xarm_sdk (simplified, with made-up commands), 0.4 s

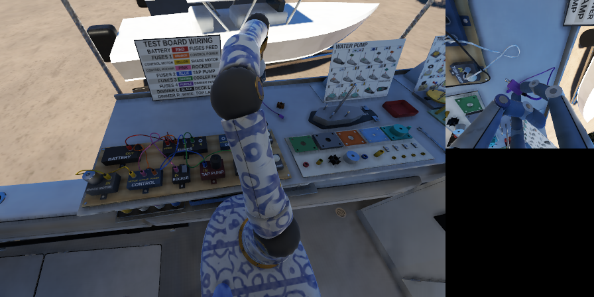R 628 -77 217, 27 -15 -95, 81 -50 31, 19, tips 0 28 100, 10 3 143, -14 0 145. Base. Head -8 55. Camera 11 141 650, 57 -8 -82, -14 -99 0
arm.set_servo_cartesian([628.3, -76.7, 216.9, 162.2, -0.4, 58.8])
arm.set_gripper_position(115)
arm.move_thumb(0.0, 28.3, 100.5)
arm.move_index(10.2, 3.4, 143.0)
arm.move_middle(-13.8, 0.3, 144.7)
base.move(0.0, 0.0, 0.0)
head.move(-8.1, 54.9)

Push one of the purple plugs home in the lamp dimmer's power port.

arm.set_servo_cartesian([596.9, 10.0, 207.9, 148.6, 0.0, 31.4])
arm.set_gripper_position(27)
arm.move_thumb(0.0, 28.2, 101.1)
arm.move_index(-8.5, 0.3, 132.0)
arm.move_middle(5.2, -2.1, 134.7)
base.move(0.0, -0.2, 0.0)
head.move(-8.1, 54.7)
